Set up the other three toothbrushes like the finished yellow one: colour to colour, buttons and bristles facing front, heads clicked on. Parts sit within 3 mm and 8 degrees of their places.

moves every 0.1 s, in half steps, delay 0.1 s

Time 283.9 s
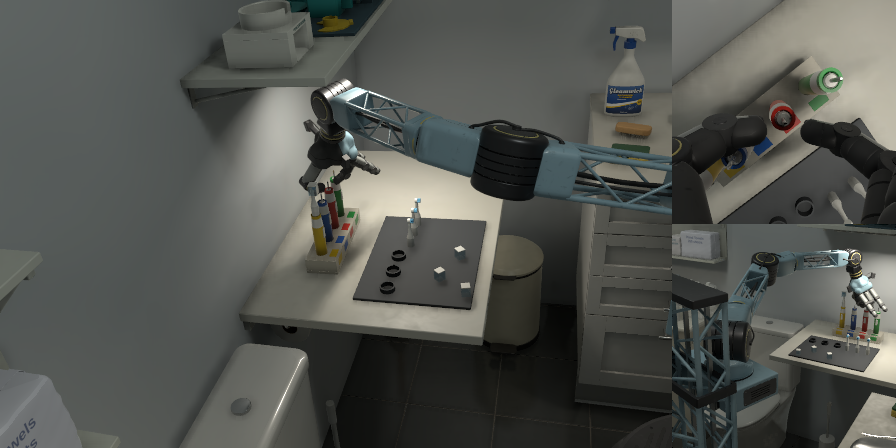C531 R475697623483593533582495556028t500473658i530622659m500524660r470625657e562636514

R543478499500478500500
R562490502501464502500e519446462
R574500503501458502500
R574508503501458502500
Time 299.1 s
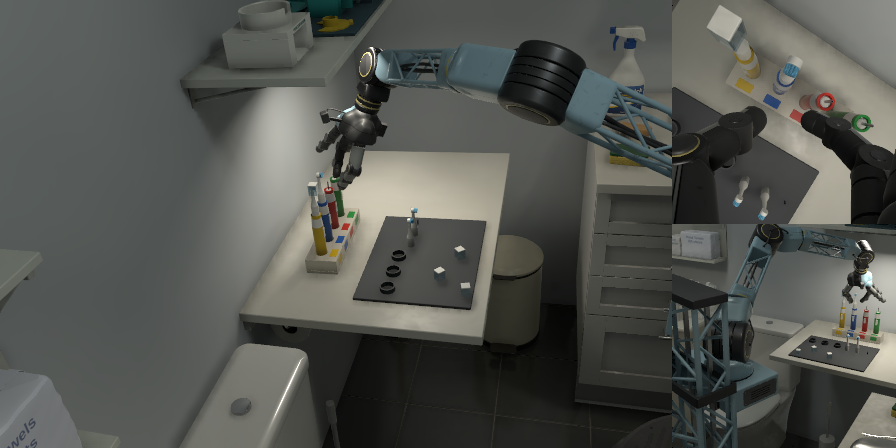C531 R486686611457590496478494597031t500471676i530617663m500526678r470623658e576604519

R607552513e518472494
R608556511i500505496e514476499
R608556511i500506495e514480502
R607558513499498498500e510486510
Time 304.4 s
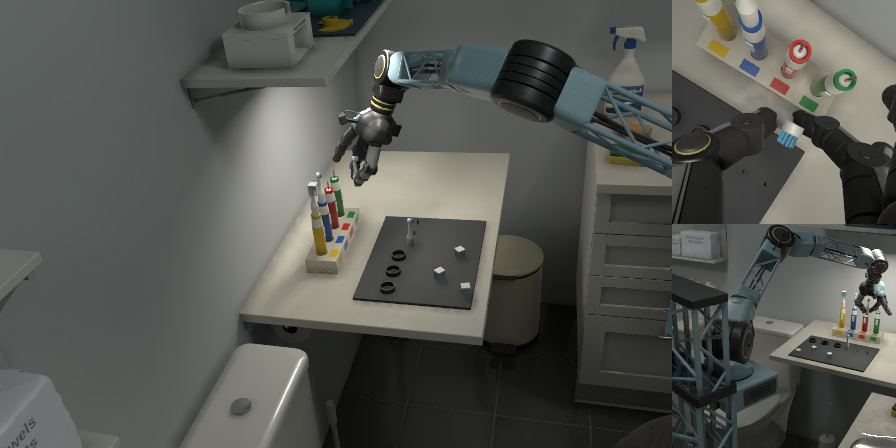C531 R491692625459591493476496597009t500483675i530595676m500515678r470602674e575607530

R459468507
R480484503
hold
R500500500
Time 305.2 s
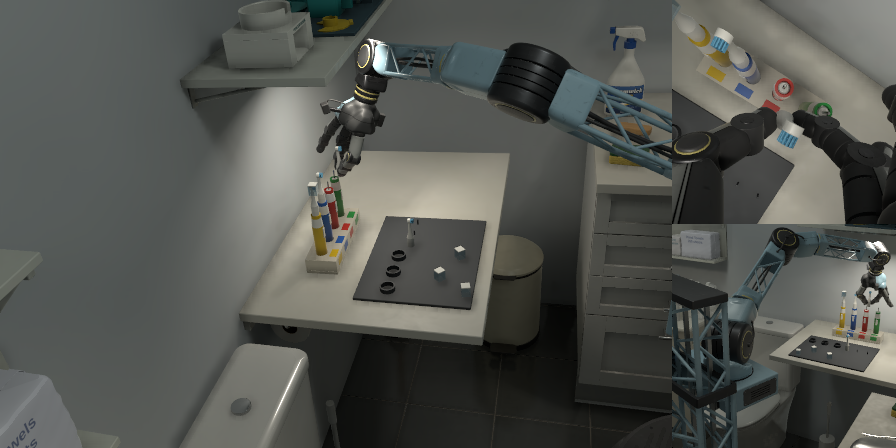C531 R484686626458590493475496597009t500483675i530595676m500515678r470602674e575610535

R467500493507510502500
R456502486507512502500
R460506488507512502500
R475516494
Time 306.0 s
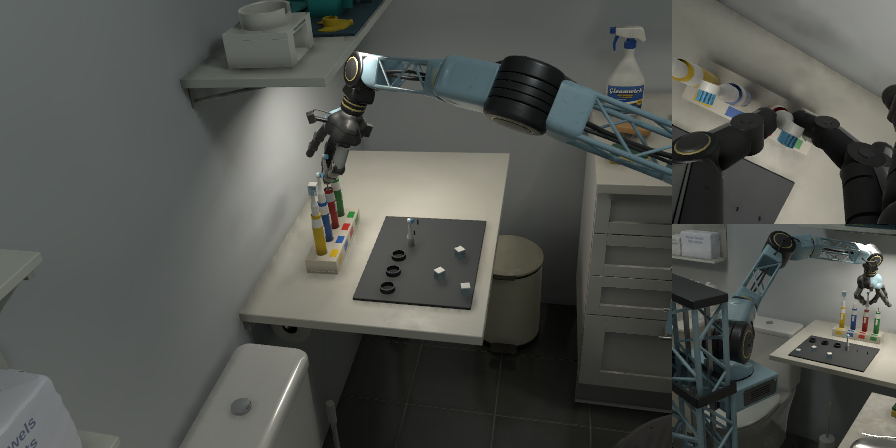C531 R475690624456590501484491598009t500483675i530595676m500515678r470602674e572614530

Re496506495
hold
hold
hold
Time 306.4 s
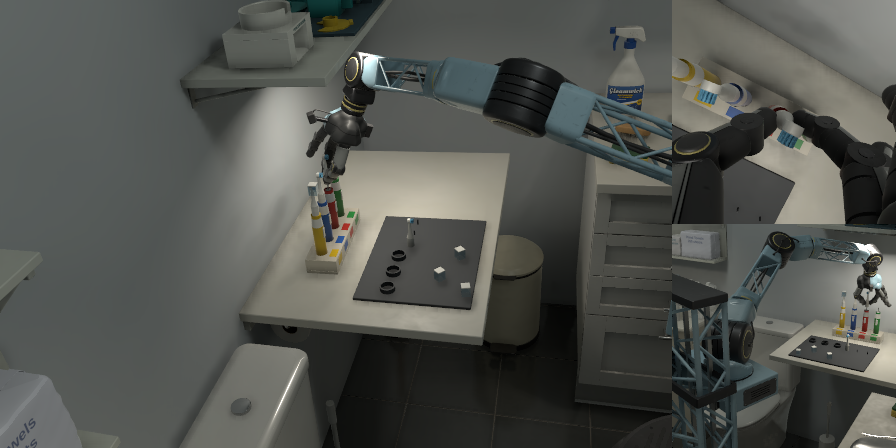C531 R475690624456590501484491598009t500483675i530595676m500515678r470602674e572614530

R500506500
R500512500
R500516500
R500514500
R500518500
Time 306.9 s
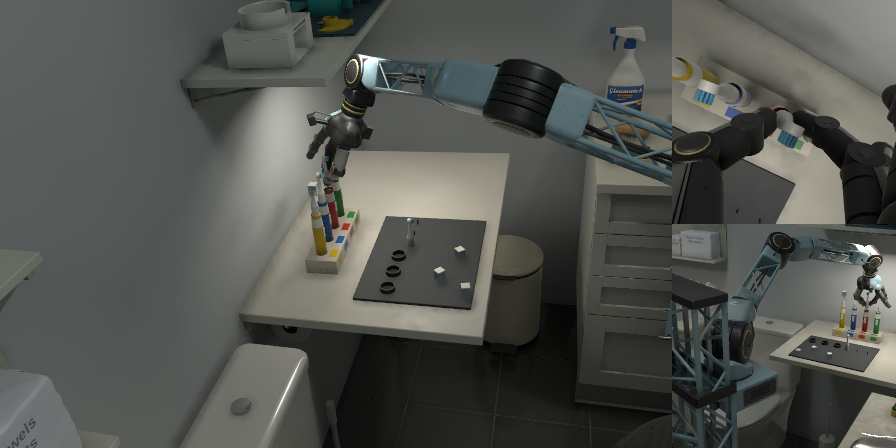C531 R475691624456590501484491598009t500483675i530595676m500515678r470602674e571615530

R500520500
R500518500
R500522500
R498526501
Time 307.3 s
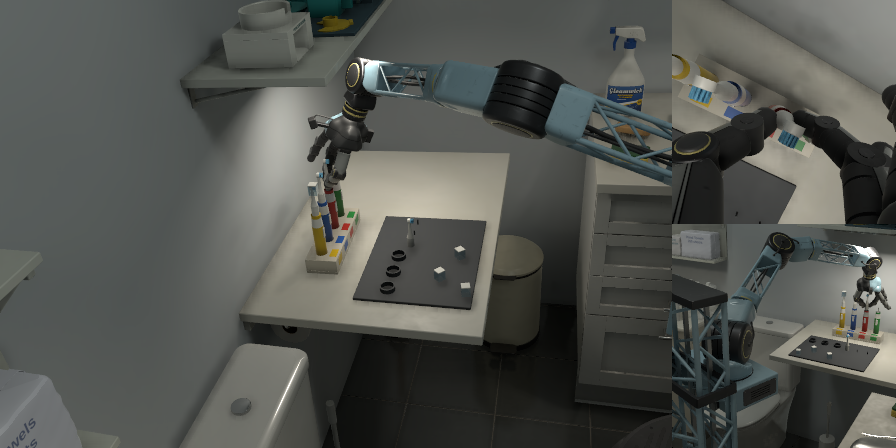C531 R475693624456590501484491598009t500483674i530595676m500515677r470602674e571615530

R498526501
hold
R498520501500500497500
hold
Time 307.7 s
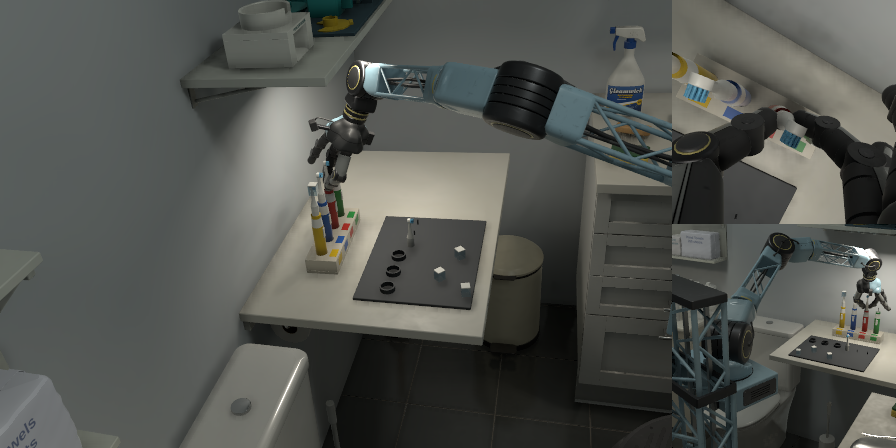C531 R475695624456590501484491598009t500483674i530595676m500516677r470602674e571616530

hold
R498516501
R498510501
R498504501
R498500501t500519492m500468484r500505497
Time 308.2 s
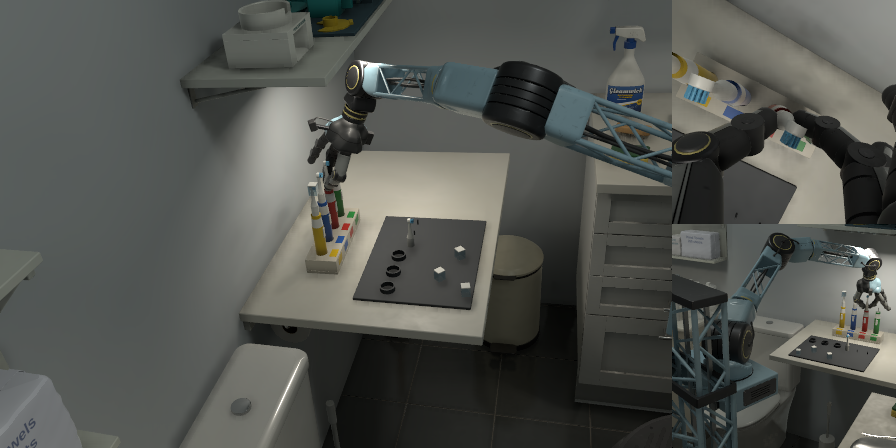C531 R475695624456590502484491598009t500483674i530595676m500516677r470602674e571616530

Rt500507498m500488496r500502499
Rt500500499m500500501r500501500
Rt500499500m500501500r500499500
hold
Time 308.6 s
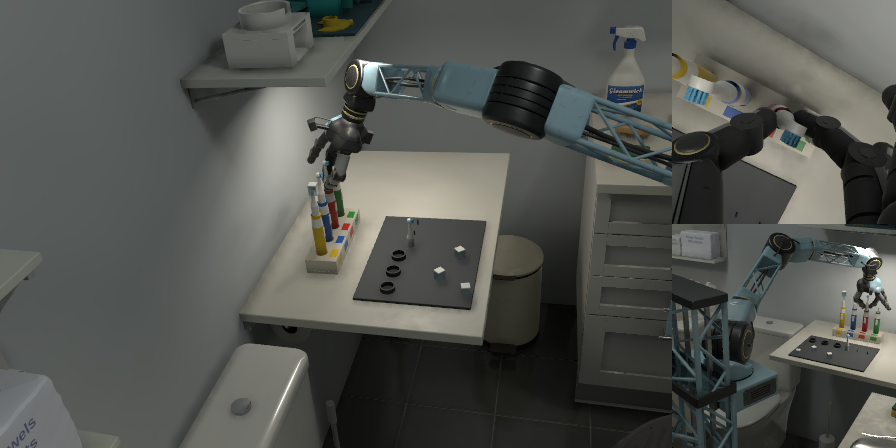C531 R475694624457590502484491598012t500482675i530595676m500517679r470602674e571616530

Rt500499500m500500499r500498501
Rt500497500i500505497m500503499r500501500
Rt500492500i500513493m500507499r500509495
Rt500490501i500520489m500508500r500514491
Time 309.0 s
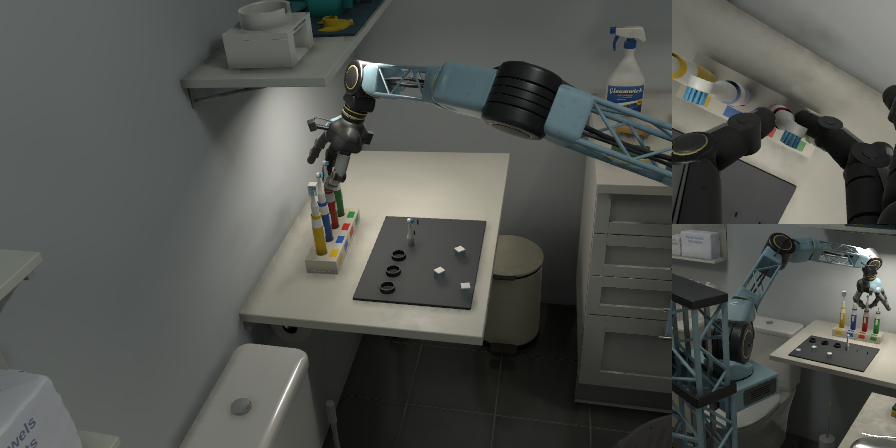C531 R475695624457590502484491598016t500480675i530597675m500519678r470602674e571616530

Rt500493501i500519488m500505500r500518487
Rt500497501i500516489r500513490
Ri500510492r500506495
Ri500507494r500505496
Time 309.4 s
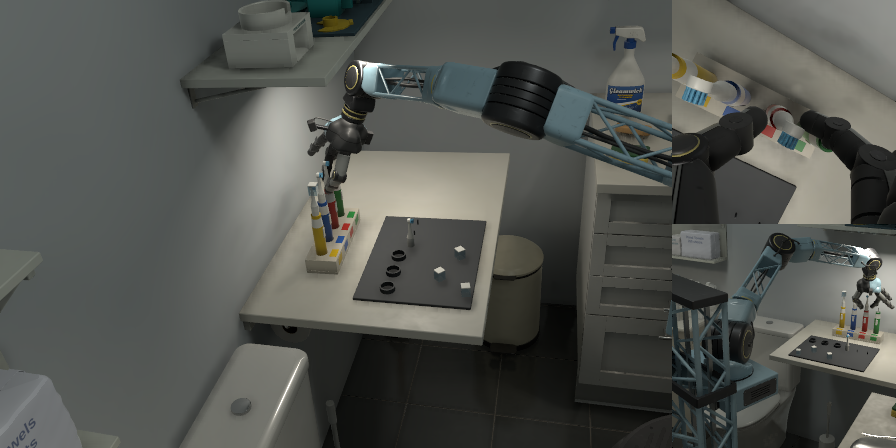C531 R475695624457590502484491598030t500472676i530620661m500525678r470618663e571616530

Rr500505496
Ri500503497r500505496
R504500499t500499500i500505496m500501500r500505496
R523500497r500503497e502490483
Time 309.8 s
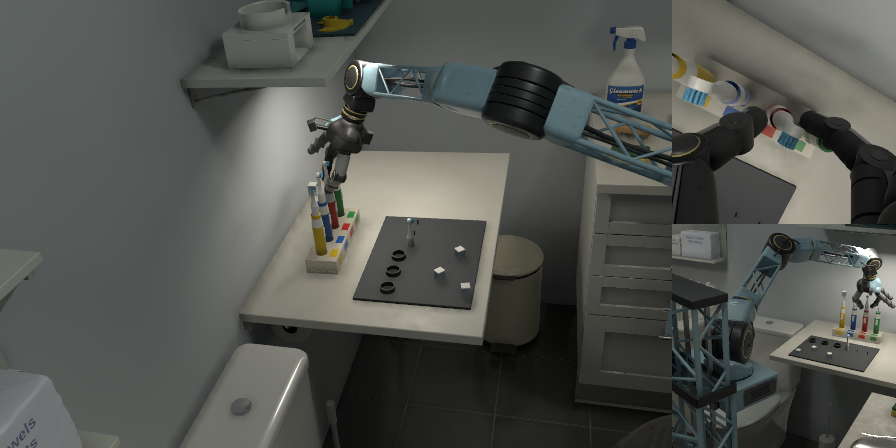C531 R475695624457590502484491598030t500472676i530621660m500525678r470622660e571616530

R545500492e508476471
R562504484i500501499e513466462
R570510475e518458458
R584520464e522452447
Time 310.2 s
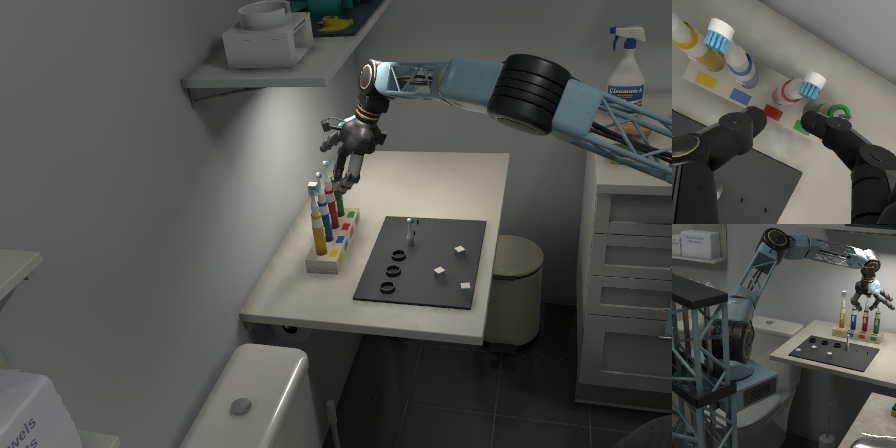C531 R485695622456590502484490598031t500471676i530625656m500526678r470624657e572611525

R598528456499502498500e527450443
R606534450498506497500e528452442
R606536450496510498500e529456446
R605538453495512497500e527460453
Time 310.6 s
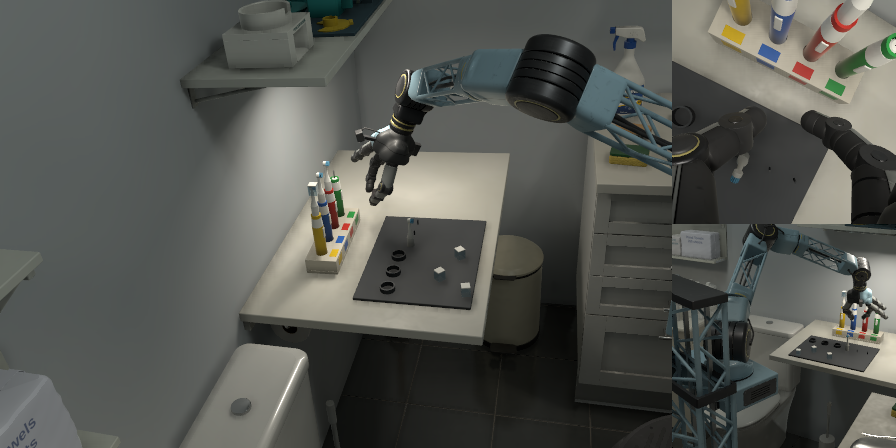C531 R505701613456590502487491599031t500471676i530625657m500526678r470624657e578601514

R603542457495512497500e524466463
R589548468495510497500e515480478
R574554480496510498500e505494491
R551550490496506498500e497504502
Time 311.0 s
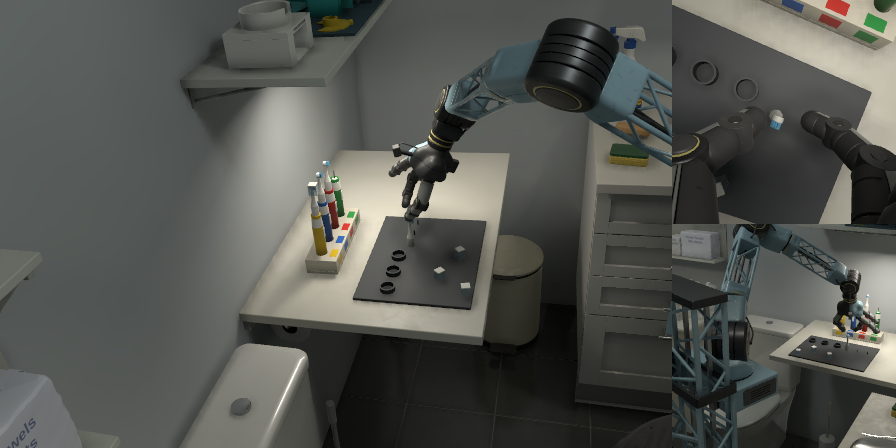C531 R525711605457590503495494600031t500471676i530625657m500526678r470624657e583593506

R532540498
R516522500499502498500
hold
hold
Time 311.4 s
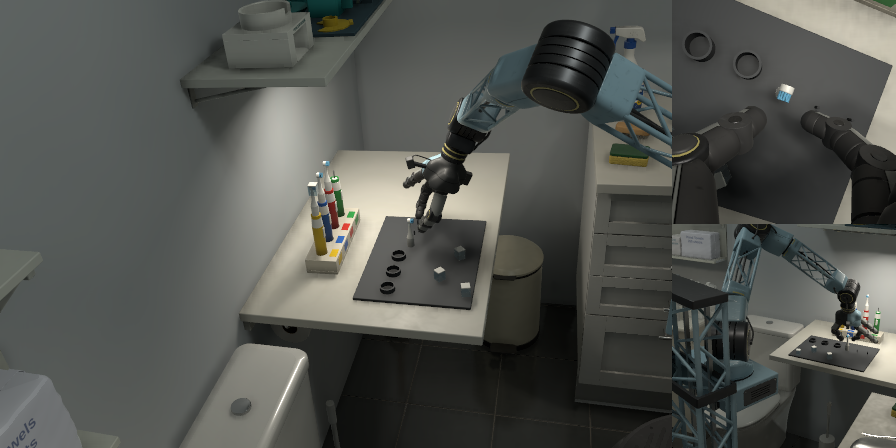C531 R531718604457590503498496600031t500471676i530625657m500526678r470624657e583594507

hold
R490516503499498498500
R480530503500496500500
R474546503500494500500e474536513
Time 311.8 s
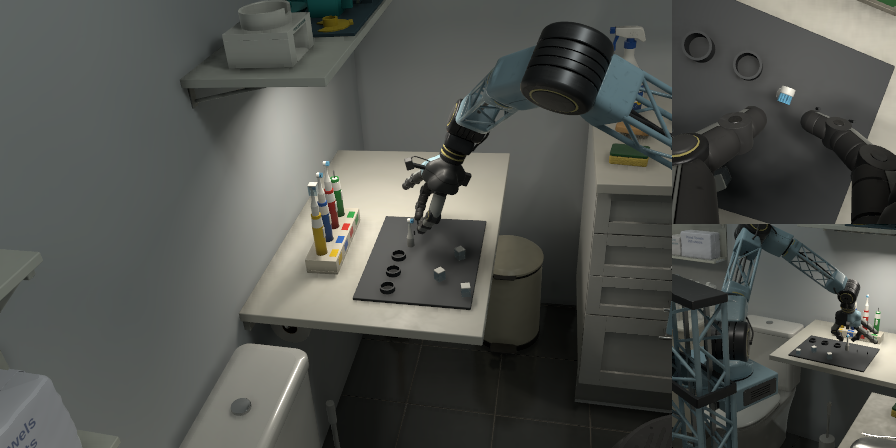C531 R529719604458591502497496600031t500471676i530625657m500526678r470624657e582595507

R474548500
R478544497500496500500
R483530501
R493516501
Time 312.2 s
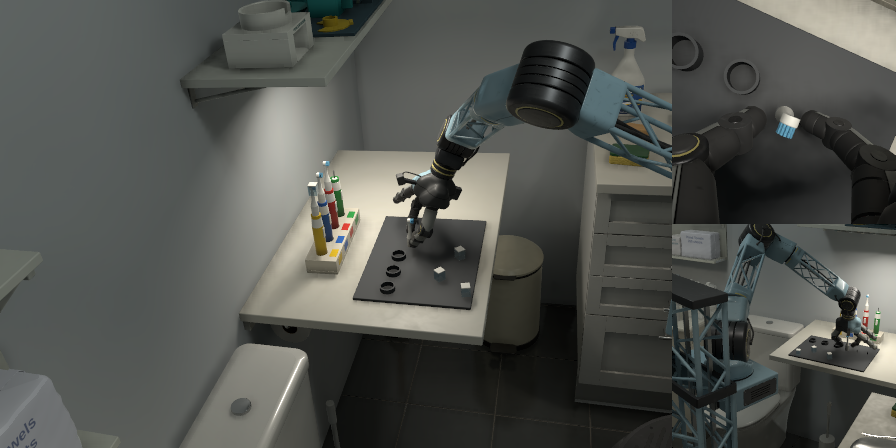C531 R524729604458591501494496600031t500471676i530625657m500526678r470624657e577602510

hold
hold
Rt500502500m500499500
Rt500505500m500496500
hold
